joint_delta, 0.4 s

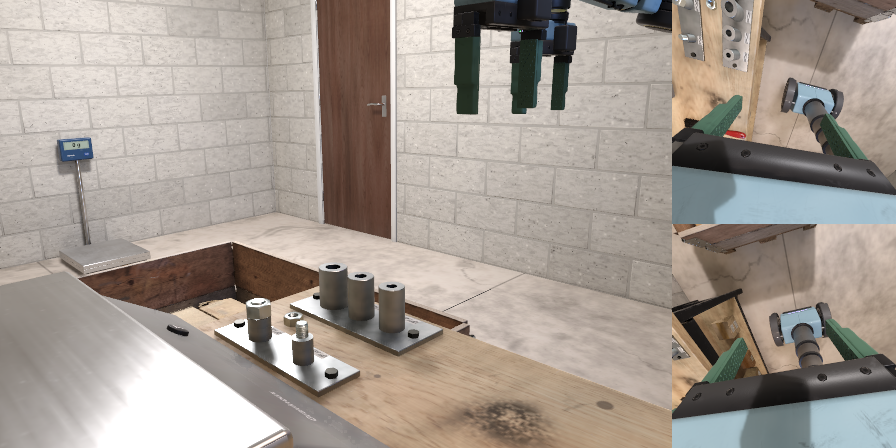R joints 104 1 -85 79 -77 98 -101, 416 67 216, 0 0 -100, 0 -100 0, 110. L joints -4 116 19 124 120 -86 40, 309 357 232, 1 -1 -100, 2 -100 1, 110. Torso joints 295. Camera -22 892 251, 72 -65 -24, -67 -74 -3

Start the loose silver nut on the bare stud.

R501499500498501501500500 L586458407450461488530500 T499
